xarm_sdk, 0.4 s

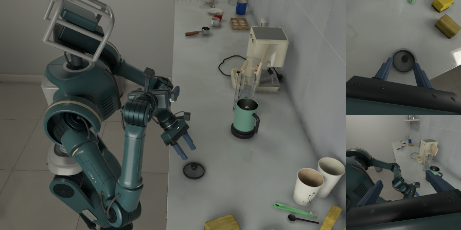R 322 -181 414, 19 93 -31, 97 -15 17, 110. L 430 -109 83, 55 -34 -76, -53 -85 0, 54. Base. Camera 375 -1028 986, -1 79 -62, 100 1 1
right.set_servo_cartesian([322.5, -181.2, 413.8, 151.5, -69.1, 108.4])
right.set_gripper_position(850)
left.set_servo_cartesian([430.3, -108.9, 83.3, -179.9, -40.2, -31.9])
left.set_gripper_position(420)
base.move(0.0, 0.0, 0.0)

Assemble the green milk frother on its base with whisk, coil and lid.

right.set_servo_cartesian([322.5, -181.3, 413.7, 151.5, -69.1, 108.4])
left.set_servo_cartesian([425.2, -113.4, 74.5, -179.9, -40.2, -32.1])
